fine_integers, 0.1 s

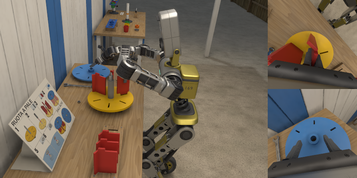R 600 -361 950, 70 -25 -67, -34 -94 0, 74. L 335 -8 1012, 0 0 -100, -50 86 0, 8. Base. Camera 251 1418 1766, 1 -87 -50, -100 -5 6
59956,-36051,94995,27078,-4798,12049,7426,33468,-817,101205,-8194,30320,45,772,0,0,0

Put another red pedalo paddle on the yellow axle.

59960,-36061,94969,27077,-4799,12048,7426,33468,-816,100905,-8199,30315,43,0,-21,4,-2
